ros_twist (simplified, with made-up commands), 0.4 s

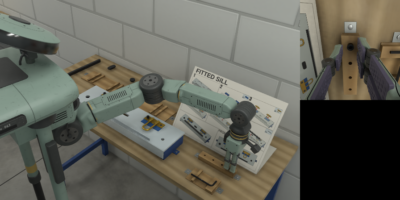R 657 -468 53, 0 0 -100, -99 -14 0, 25. Base. Camera -156 -898 976, 54 60 -59, 75 -67 1

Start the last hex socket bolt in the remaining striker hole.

twist: {linear: {x: -0.002, y: -0.002, z: -0.023}, angular: {x: 0.02, y: -0.01, z: 0.00}}
gripper: {position: 0.000}
cmd_vel: {linear: {x: 0.000, y: 0.000}, angular: {z: 0.000}}
